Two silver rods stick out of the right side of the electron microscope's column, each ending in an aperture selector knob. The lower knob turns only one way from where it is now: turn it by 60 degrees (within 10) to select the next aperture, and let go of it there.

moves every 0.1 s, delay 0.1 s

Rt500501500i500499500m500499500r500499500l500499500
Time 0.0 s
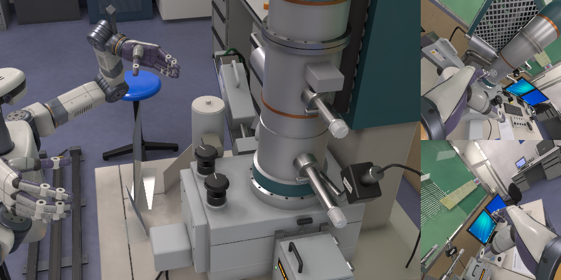C535 R435640422595522523525490404096t515488623i521606624m504606625r487607622l472604602e361703398 L463662563534523409407493464096t515512623i521394624m504394625r487393622l472396602e414719643

R506501500498499500500t500512501i500488501m500488500r500488500l500491505
R515503501494498499500t500511501i500487501l500492504
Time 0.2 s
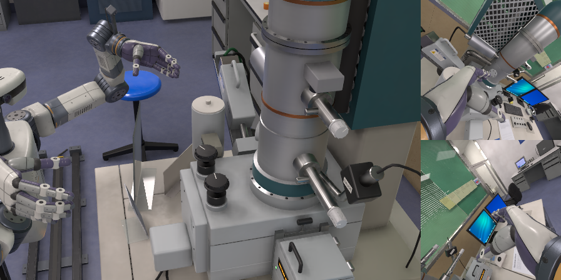C535 R435640422595522523526490404096t515491624i521602625m504603625r487604622l472602603e361704398 L463662563534523409407493464096t515512623i521394624m504394625r487393622l472396602e414719643

R528507501490496498500t500515501i500487501m500488500r500489500
R538510502485494497500t500513500i500489500m500488500r500489500l501490504
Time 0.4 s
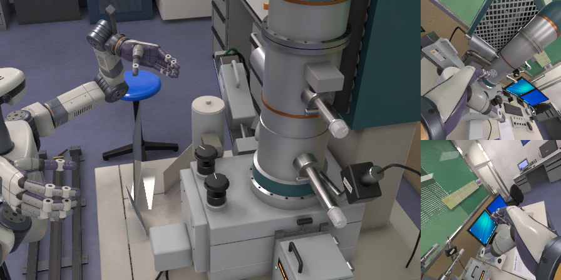C535 R440641422595523524528483405079t515500624i521592626m504594625r487595622l472595607e364706397 L463662563534523409407493464096t515512623i521394624m504394625r487393622l472396602e414719643

R545512502483492496500t500505500i500498500m500499500r500493500l500495502
R546513504482492495500t501515500i500492500m500496500r500493500l500494501
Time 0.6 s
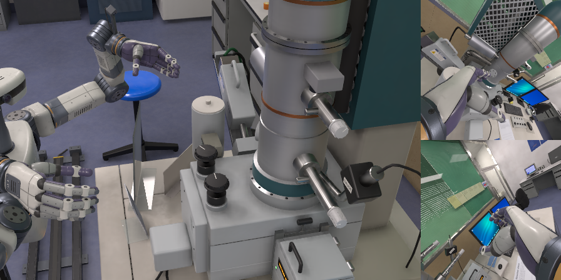C535 R449643422594524526532472409066t515507624i521587626m504589625r488588622l473590609e371710396 L463662563534523409407493464096t515512623i521394624m504394625r487393622l472396602e414719643

R546515505482492495500t500504500i500499500r500496500
R545516506483492494500t500515499i500492500m500494500
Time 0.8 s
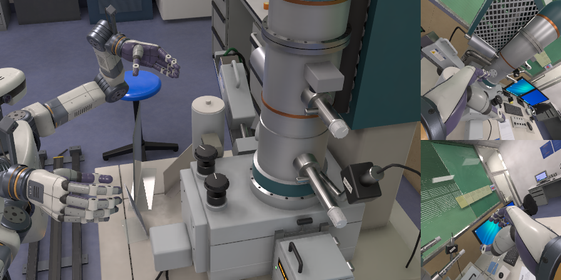C535 R458646423593524528536460416058t516514625i521584626m504589625r488586622l473586609e380717395 L463662563534523409407493464096t515512623i521394624m504394625r487393622l472396602e414719643

R545517508483491494500t499496500i500500499e584554519
R546519508483491494500m500497500e574551525
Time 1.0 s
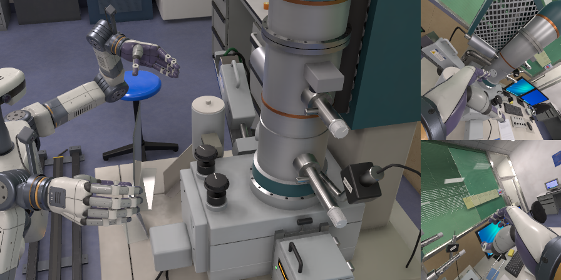C535 R466649425592523531539449423051t515518624i521582626m504585625r488585622l473586609e397727398 L463662563534523409407493464096t515512623i521394624m504394625r487393622l472396602e414719643

R546522507483492493500t500492500i500502500e551547525
R543522508484492492500
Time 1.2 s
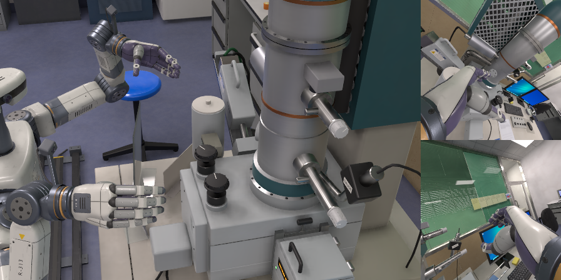C535 R473653426591524533541441430058t515512625i521583625m504585625r488584622l473586609e404732400 L463662563534523409407492464096t515512623i521394624m504394625r487393622l472396602e414719643

R544524509484491492500
R546526510485491491500
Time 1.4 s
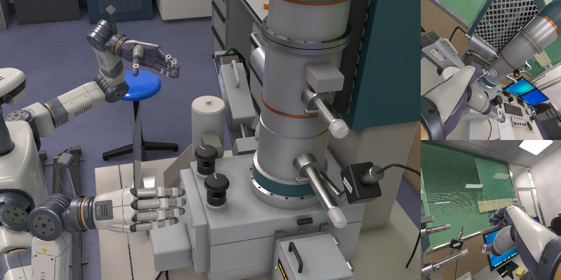C535 R484658428590523537541430442060t515510624i521584625m504584625r488584622l473586609e413744406 L463662563534523409407493464096t515512623i521394624m504394625r487393622l472396602e414719643

R547529512485492490500
R547531513486493489500
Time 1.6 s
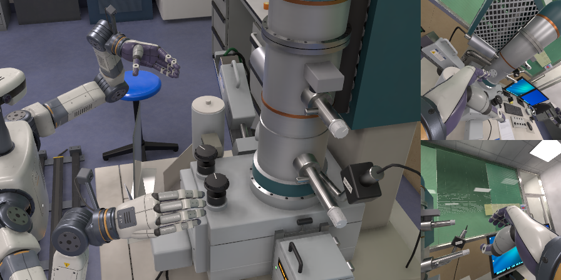C535 R493663430589521540540422452060t515510624i521584625m504584625r488584622l473586609e416751410 L463662563534523409407493464096t515512623i521394624m504394625r487393622l472396602e414719643

R547531514486494488500
R546532515487495487500
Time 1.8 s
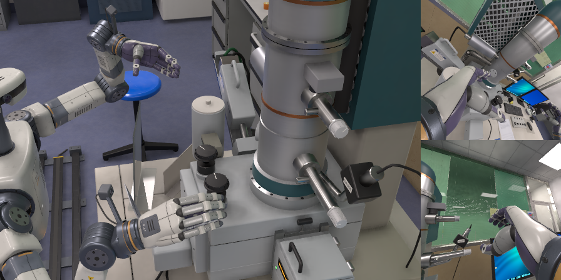C535 R502669433589518542535415462060t515510624i521584625m504584625r488584622l473586609e417757413 L463662563534523409407493464096t515512623i521394624m504394625r487393622l472396602e414719643

R546534517488497487500
R546534518489500486500
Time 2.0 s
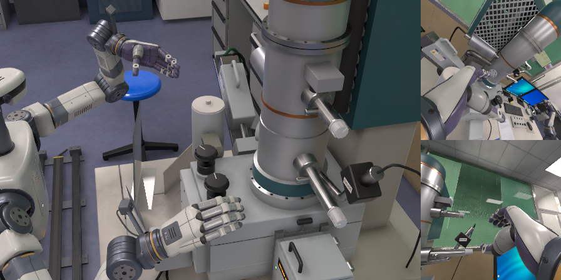C535 R511676436589514542529409470060t515510624i521584625m504584625r488584622l473586609e417761415 L463662563534523409407493464096t515512623i521394624m504394625r487393622l472396602e414719643

R545533519490503485500
R545534519491505484500
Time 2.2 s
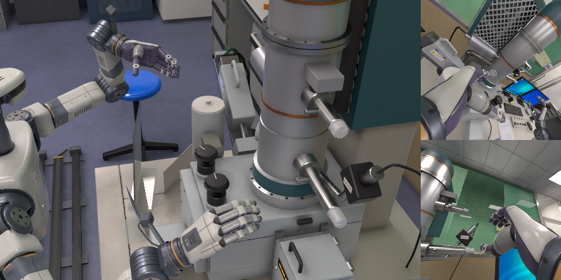C535 R520682439591509540519405477060t515510624i521584625m504584625r488584622l473586609e418763417 L463662563534523409407493464096t515512623i521394624m504394625r487393622l472396602e414719643

R543532519492508484500
R540529517493510484500
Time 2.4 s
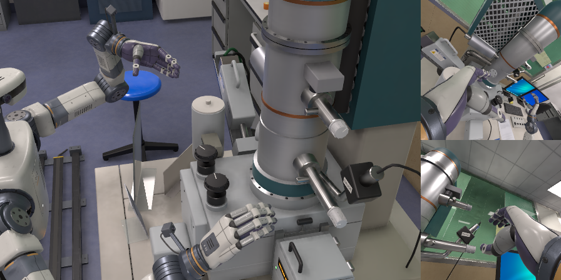C535 R529688443593501536508402482060t515510624i521584625m504584625r488584622l473586609e419762417 L463662563534523409407493464096t515512623i521394624m504394625r487393622l472396602e414719643

R538526518494512485500
R536523517494513486500
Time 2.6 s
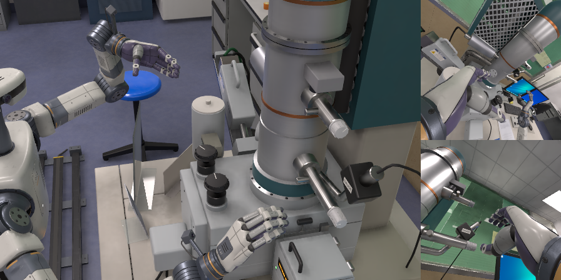C535 R535692445595495530499401485060t515510624i521584625m504584625r488584622l473586609e421763419 L463662563534523409407493464096t515512623i521394624m504394625r487393622l472396602e414719643

R531519516495512488500
R525514513496511490500
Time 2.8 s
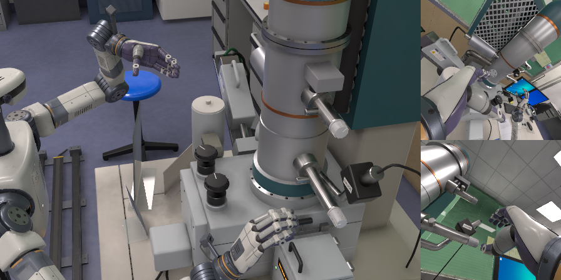C535 R544697448597485521487401491060t515510624i521584625m504584625r488584622l473586609e429765428 L463662563534523409407493464096t515512623i521394624m504394625r487393622l472396602e414719643

R518510509498509493500
R513506506498506495500
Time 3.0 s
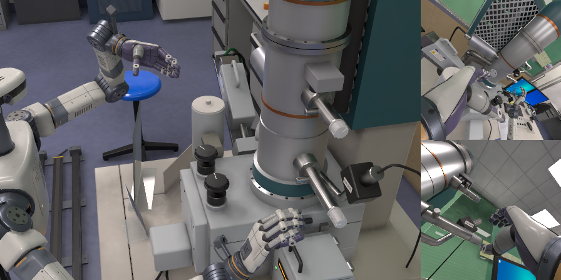C535 R547699450597480515481402494060t515510624i521584625m504584625r488584622l473586609e432766433 L463662563534523409407493464096t515512623i521394624m504394625r487393622l472396602e414719643

R507503503499503497500
R503501501
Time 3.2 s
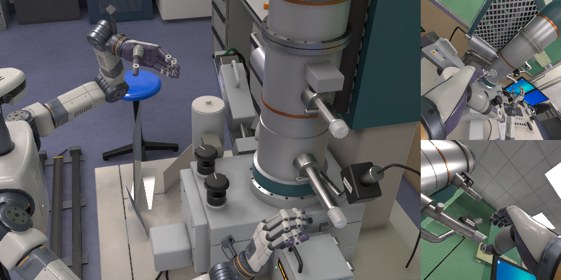C535 R549700451597478512478403495060t515510624i521584625m504584625r488584622l473586609e434765435 L463662563534523409407493464096t515512623i521394624m504394625r487393622l472396602e414719643

hold
hold
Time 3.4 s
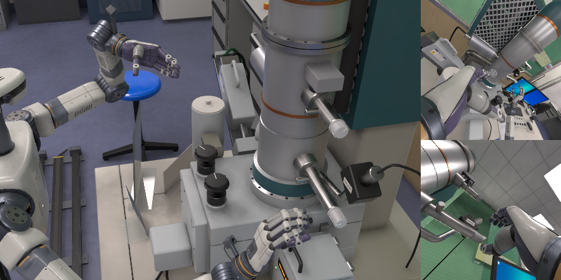C535 R549700451597478512478403495060t515510624i521584625m504584625r488584622l473586609e434765435 L463662563534523409407493464096t515512623i521394624m504394625r487393622l472396602e414719643

R502500500t500502500i500499500m500499500r500499500l500499500
R510498502500501500500t500505500i500498500r500495500l500495500
R519497504t501515499i500493500m500496500l500496500
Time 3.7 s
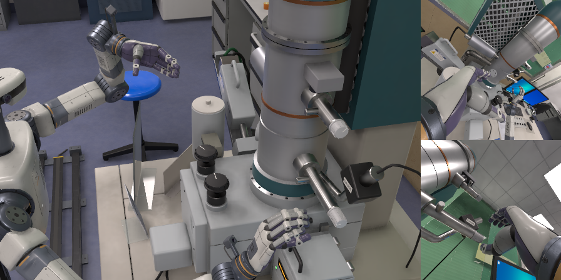C535 R551700451597478512478403495057t515511624i521583625m504584625r488583622l473585609e435764436 L463662563534523409407493464096t515512623i521394624m504394625r487393622l472396602e414719643

R528495505t500505500i500498500m500498500r500497500
R532495505t501514498i500492499m500494499
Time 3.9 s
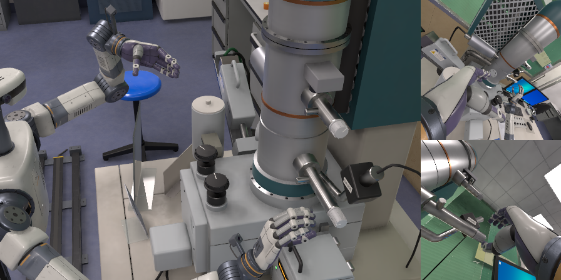C535 R556699452597478511478403495046t516520624i521579626m504581626r488580622l473582609e439761438 L463662563534523409407493464096t515512623i521394624m504394625r487393622l472396602e414719643

R531493504t499495501i500501500m500498500
R526494504i500501500
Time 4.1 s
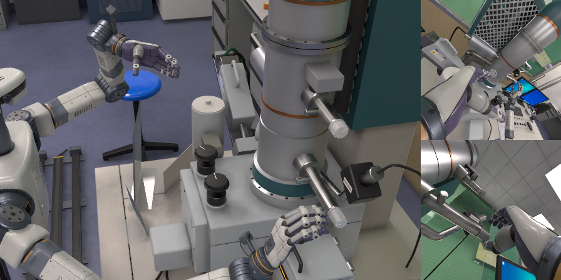C535 R562698453597477511478403495040t516523624i521576625m504579625r488580622l473582609e444754442 L463662563534523409407493464096t515512623i521394624m504394625r487393622l472396602e414719643

R518495502t499491501
R510497501
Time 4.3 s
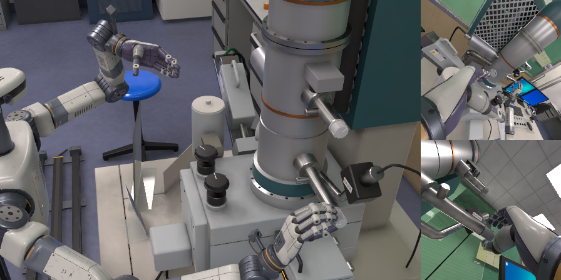C535 R566697453597477511478403495049t515516625i521579625m504579625r488580622l473582609e447750446 L463662563534523409407493464096t515512623i521394624m504394625r487393622l472396602e414719643

R504499501
hold
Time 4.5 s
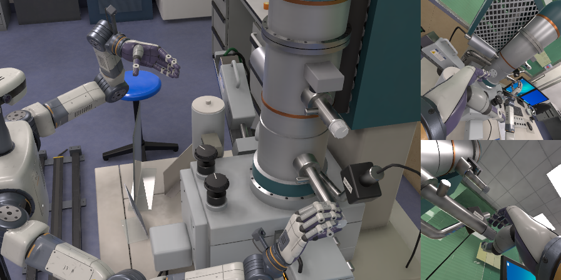C535 R567696454597477511478403495050t515514625i521579625m504579625r488580622l473582609e448748447 L463662563534523409407493464096t515512623i521394624m504394625r487393622l472396602e414719643

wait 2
Rt500507500i500494500m500494500r500494500l500494500
Rt500513500i500488500m500488500r500488500l500488500
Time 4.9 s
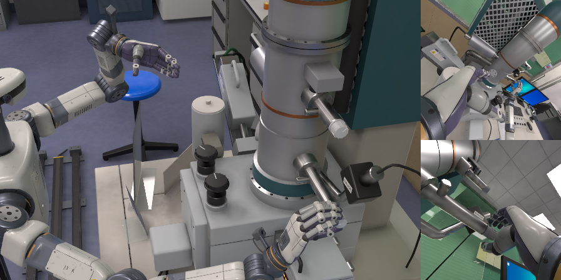C535 R567696454597478511478403495050t515514625i521579625m504579625r488580622l473582609e448749447 L463662563534523409407493464096t515512623i521394624m504394625r487393622l472396602e414719643

Rt500513500i500488500m500488500r500488500l500488500
Rt500511500i500488500m500487500r500487500l500488500
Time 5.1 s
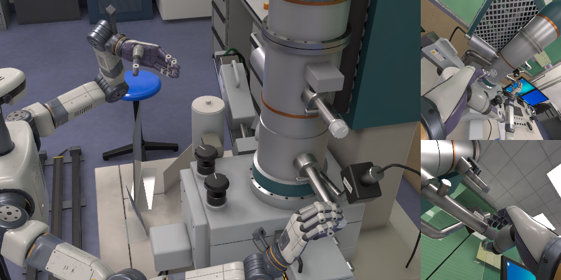C535 R567696454597478511478403495034t515522625i521571625m504571626r488572622l472574609e448749447 L463662563534523409407493464096t515512623i521394624m504394625r487393622l472396602e414719643

Rt500502500i500497500m500498500r500494500l500494500
Rt501507498i500496499m500499499
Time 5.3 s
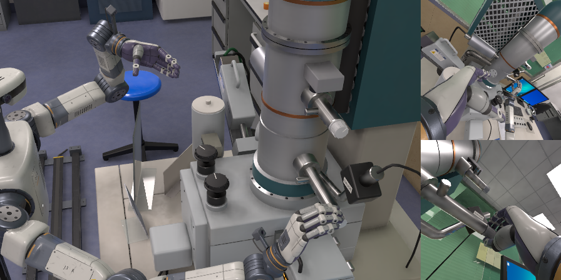C535 R567696454597477511478403495026t515526625i521567626m504566626r488565622l472567609e448749447 L463662563534523409407493464096t515512623i521394624m504394625r487393622l472396602e414719643

Rt502520493i499491497m500497497
R501501500t504530487i499485494m500493496
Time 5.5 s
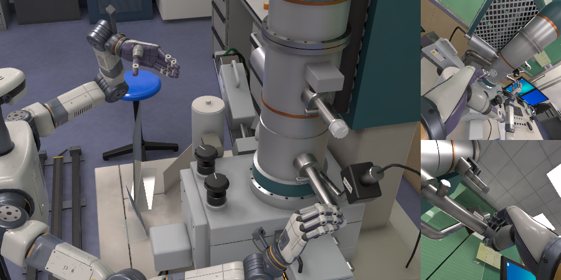C535 R567696454597478511478403495025t515527624i521568626m504567626r488564622l472566609e448749447 L463662563534523409407493464096t515512623i521394624m504394625r487393622l472396602e414719643

Rt503527489i499484495m500492497
Rt503528489i500480493m501488496r500497500l500497500
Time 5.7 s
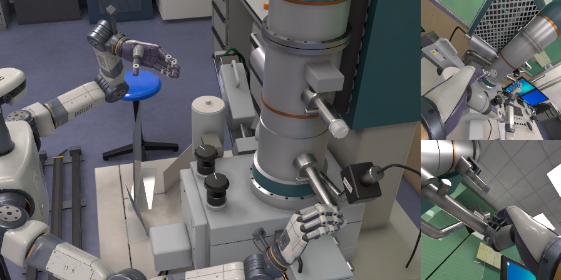C535 R567697454597478511478403495023t515530623i521568625m504568625r488564622l472566609e448748447 L463662563534523409407493464096t515512623i521394624m504394625r487393622l472396602e414719643

Rt503527490
hold
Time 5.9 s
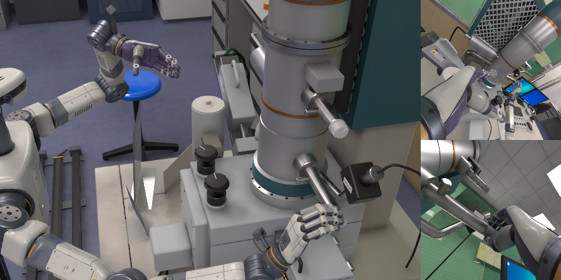C535 R567696454597478511478403495023t515530623i521568625m504568625r488563622l472564609e448748447 L463662563534523409407493464096t515512623i521394624m504394625r487393622l472396602e414719643

Rt503528489i499480494
hold
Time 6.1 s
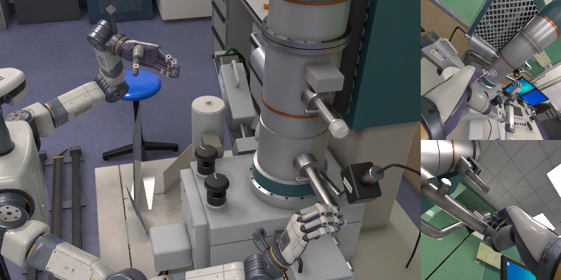C535 R567696453597478511478403495023t515530624i522568625m505567625r488561622l472563609e448748447 L463662563534523409407493464096t515512623i521394624m504394625r487393622l472396602e414719643

R500499500499500502500
R500499500499500506500
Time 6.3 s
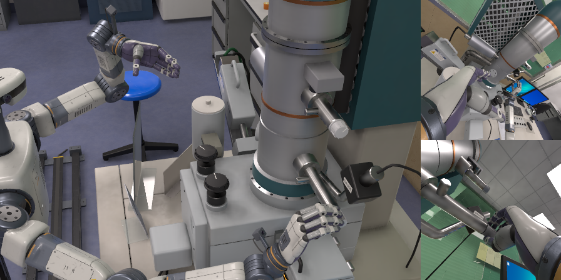C535 R567696453597478511479402496023t515530624i522567625m505567625r488561622l472563609e448748447 L463662563534523409407493464096t515512623i521394624m504394625r487393622l472396602e414719643

R500498500498500511500
R500497500497500515500
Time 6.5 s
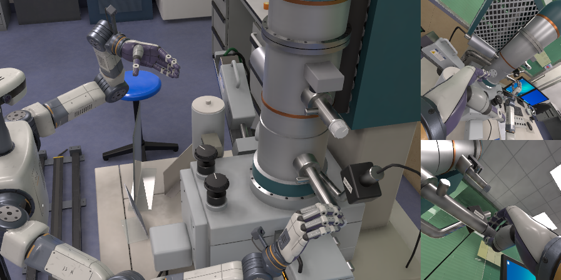C535 R567696453598485511485401496023t515529624i522567625m505567625r488561622l472563609e446750444 L463662563534523409407493464096t515512623i521394624m504394625r487393622l472396602e414719643

R500497500495500518500
R500496500495500520500
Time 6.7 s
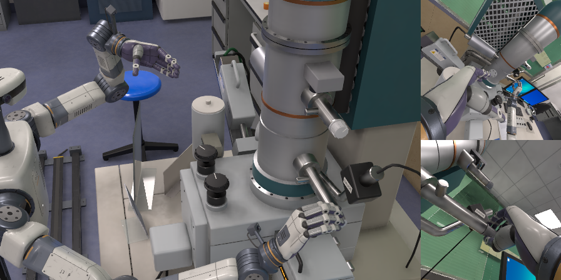C535 R567696453599493512494400498023t515529624i522567625m505567625r488561622l472563609e445750443 L463662563534523409407493464096t515512623i521394624m504394625r487393622l472396602e414719643

R500496500495500521500
R501496500495500521500
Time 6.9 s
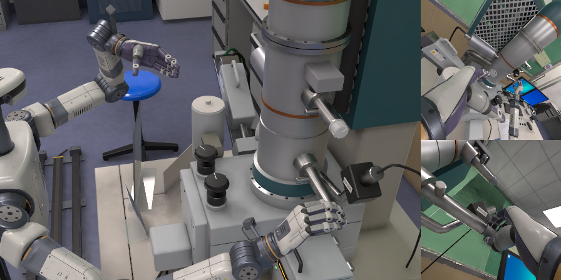C535 R567696453599511512511401502023t515529624i522567625m505567625r488561622l472563609e444749439 L463662563534523409407493464096t515512623i521394624m504394625r487393622l472396602e414719643

R501496500495500521500
R501496500495500521500e502479496
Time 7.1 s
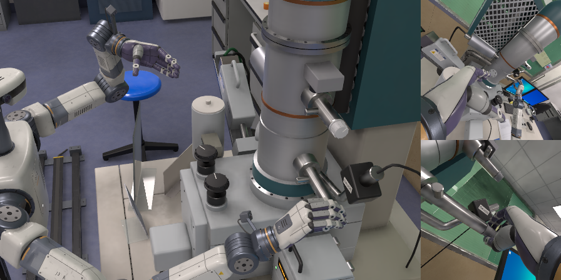C535 R567696453596525511525403505023t515529624i522567625m505566625r488561622l472563609e443745436 L463662563534523409407493464096t515512623i521394624m504394625r487393622l472396602e414719643

R502496500495500522500e504475500
R502497501496500521500e505471501
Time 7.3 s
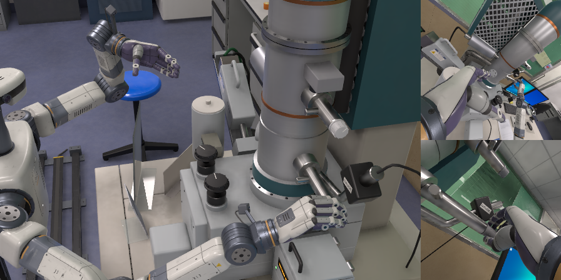C535 R567695453591540510539408508023t515529624i522567625m505566625r488561622l472563609e444740436 L463662563534523409407493464096t515512623i521394624m504394625r487393622l472396602e414719643

R502497501496500521500
R503497500495500521500
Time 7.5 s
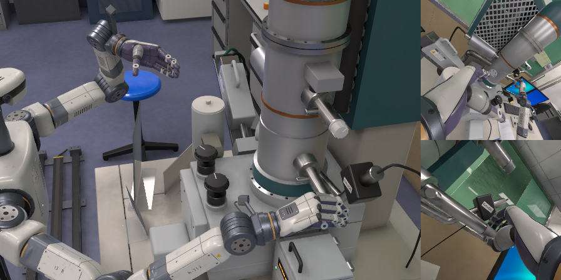C535 R567695453585552509551415510023t515529624i522567625m505566625r488561622l472563609e445734437 L463662563534523409407493464096t515512623i521394624m504394625r487393622l472396602e414719643

R503497501495500519500
R502498501496500516500
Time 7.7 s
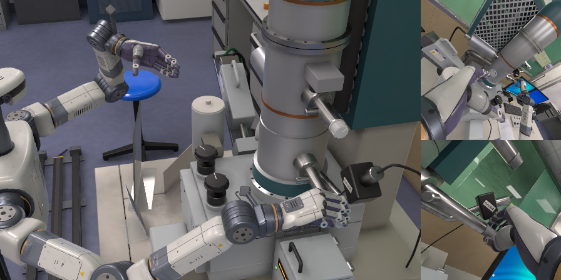C535 R567695453577563507562423513023t515529624i522567625m505566625r488561622l472563609e447727439 L463662563534523409407493464096t515512623i521394624m504394625r487393622l472396602e414719643

R502499501497500513500m500490497
R502499500498500510500
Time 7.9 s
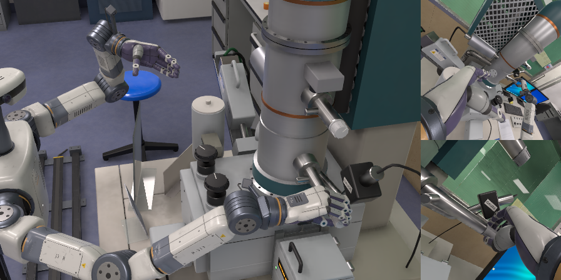C535 R567695453571570506569429515023t515529624i522567625m505566625r488561622l472563609e448722442 L463662563534523409407493464096t515512623i521394624m504394625r487393622l472396602e414719643

R501499500499501506500
R501500500
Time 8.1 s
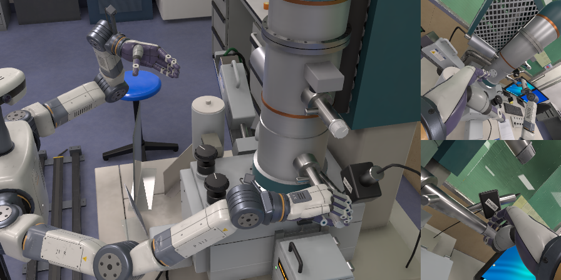C535 R567695454567574505573433515023t515529624i522567625m505566625r488561622l472563609e449719444 L463662563534523409407493464096t515512623i521394624m504394625r487393622l472396602e414719643

hold
hold
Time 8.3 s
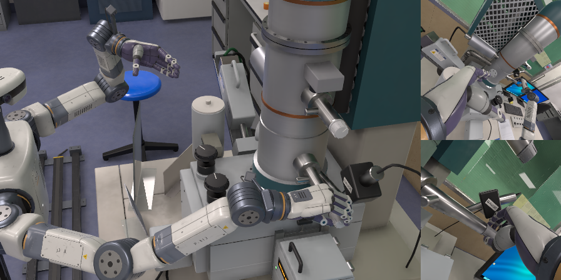C535 R567695454567574505573433515023t515529624i522567625m505567625r488561622l472563609e449719444 L463662563534523409407493464096t515512623i521394624m504394625r487393622l472396602e414719643

Rt501515495i499490497m500495498
R501500499t499500500i500499500m500499500
R501500497t500498500i500502500m500502500r500502500l500502500
R500499496t500496500i500504500m500504500r500505500l500505500
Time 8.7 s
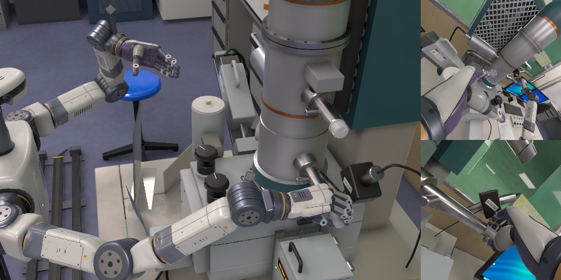C535 R568695453567574505573433515026t515527624i522568626m505567626r488561622l472563609e449719444 L463662563534523409407493464096t515512623i521394624m504394625r487393622l472396602e414719643

R498497494t500490500i500511500m500510500r500511500l499514500
R495493493t500476500i500522500m500519500r500524500l499524500
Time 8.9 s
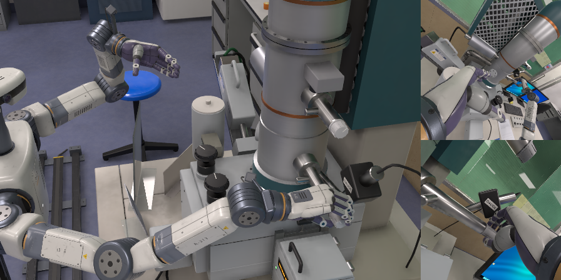C535 R567695452567574505573433515033t515524624i522572626m505571625r488566622l472568609e449719444 L463662563534523409407493464096t515512623i521394624m504394625r487393622l472396602e414719643

R490486491r500522500l499523499
R484479490m500514500l501515498
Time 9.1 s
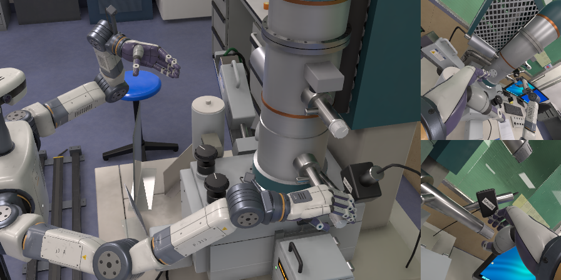C535 R566693451567574505573433515064t515507624i522587626m505584626r487583622l471587610e448718443 L463662563534523409407493464096t515512623i521394624m504394625r487393622l472396602e414719643

R477472488t500495500i499503500r500509499
R473469487t500499500l501502499
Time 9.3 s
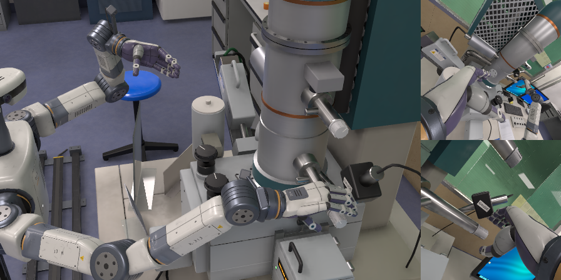C535 R562687449567574505573433515073t515503624i522591626m505590626r487588622l472592608e447717440 L463662563534523409407493464096t515512623i521394624m504394625r487393622l472396602e414719643

R473468487
R475470489r500501500l500501500
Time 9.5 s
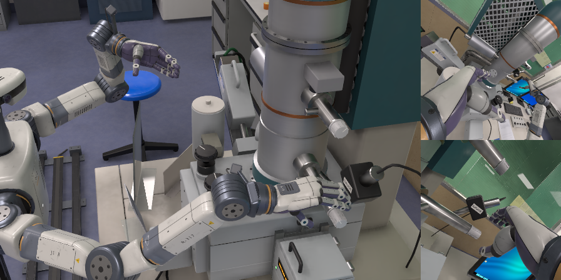C535 R556681446567574505573433514073t515503624i521591626m505591626r487591621l472592608e445715438 L463662563534523409407493464096t515512623i521394624m504394625r487393622l472396602e414719643

R482478493
R487485496
